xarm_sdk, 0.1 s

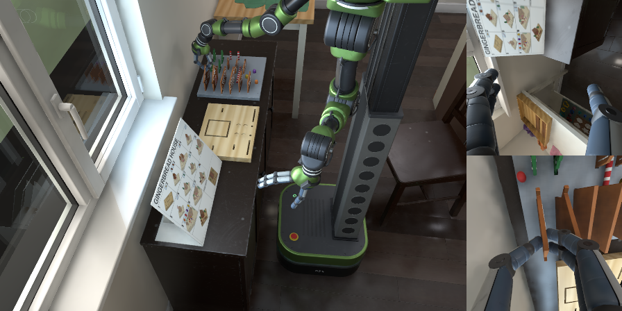R 655 -432 930, -9 0 -100, -99 5 9, 1, tips 0 -9 145, 12 9 146, -12 9 147. L 250 448 1099, 68 10 -73, -74 9 -67, 126, tips 0 75 145, 12 -74 147, -12 -74 147. Base. Camera 259 1189 2161, 11 -64 -76, -99 -11 -5
right.set_servo_cartesian([654.8, -432.2, 929.6, 174.8, -0.5, -92.5])
right.set_gripper_position(7)
right.move_thumb(0.0, -8.8, 144.7)
right.move_index(11.5, 9.5, 146.3)
right.move_middle(-11.5, 9.4, 146.5)
left.set_servo_cartesian([250.0, 448.2, 1099.0, -137.5, 7.4, -89.8])
left.set_gripper_position(850)
left.move_thumb(0.0, 75.2, 145.4)
left.move_index(11.5, -74.1, 146.5)
left.move_middle(-11.5, -74.1, 146.5)
base.move(0.0, 0.0, 0.0)

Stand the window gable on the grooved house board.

right.set_servo_cartesian([655.0, -431.5, 935.4, 174.9, -0.5, -92.5])
right.set_gripper_position(0)
right.move_thumb(0.0, 5.2, 137.9)
right.move_index(11.5, -3.1, 140.9)
right.move_middle(-11.5, -3.4, 141.4)
left.set_servo_cartesian([250.0, 448.3, 1099.0, -137.5, 7.3, -89.8])
base.move(0.0, 0.1, 0.0)
